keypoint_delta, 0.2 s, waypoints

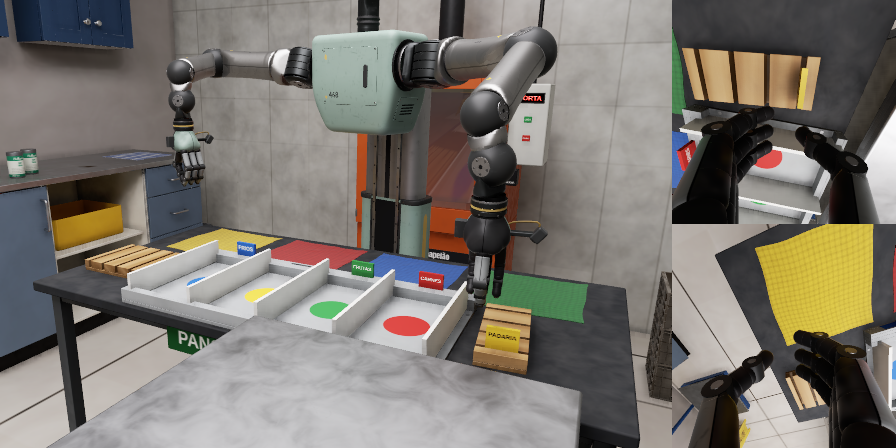R -454 270 1595, 0 100 0, 74 0 -67, 24, tips 0 -22 145, 23 20 147, 0 20 146, -23 20 147. L 263 346 874, 3 100 9, -37 9 -92, 25, tips 0 22 145, 23 -20 147, 0 -20 147, -23 -20 146. Base. Camera 460, 0 25 97, 100 -1 0

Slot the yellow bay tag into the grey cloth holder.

R500500500497499503503499497t500500500i500500500m500500500r500500500 L525506475501500499500500499t500500500i500500500m500500500r500500500 B500500500
